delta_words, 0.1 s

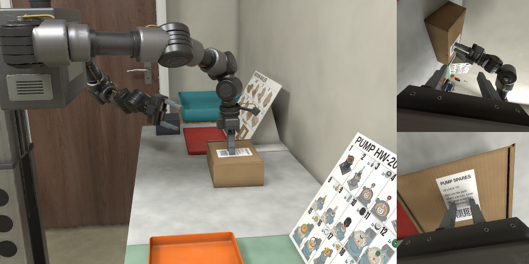R 104 445 1287, 3 100 0, 6 0 -100, 31. L -83 364 1417, 79 18 -59, 23 -97 2, 70. Base. Camera 536, 0 28 96, 100 2 0

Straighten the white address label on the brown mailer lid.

R up 3 away 2 tipaway 0 open 1 L right 1 down 1 tipaway 0 B500500500
